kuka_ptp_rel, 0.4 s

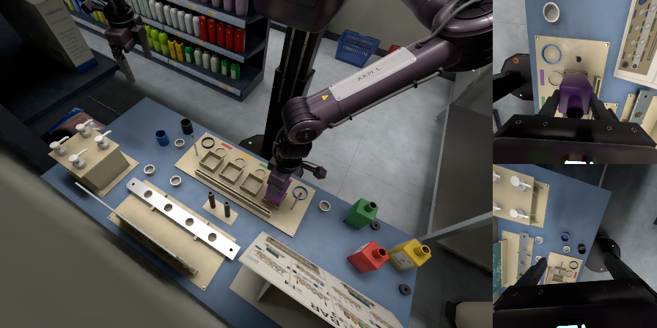R joints 129 54 -137 107 -70 17 -154, 465 -311 300, 0 0 -100, -93 -36 0, 110. L joints 92 36 -125 89 -56 2 53, 490 215 109, 0 0 -100, 100 0 0, 56. Torso joints 891. Base. Camera 825 272 719, -48 -25 -84, -53 85 4

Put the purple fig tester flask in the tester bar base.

R: PTP_REL {A1 -0.02, A2 -0.06, A3 0.04, A4 0.01, A5 0.00, A6 0.02, A7 0.07}
L: PTP_REL {A1 -1.95, A2 -0.72, A3 -0.16, A4 -1.64, A5 1.40, A6 -0.57, A7 -0.27}
L: GRIP(67.8)
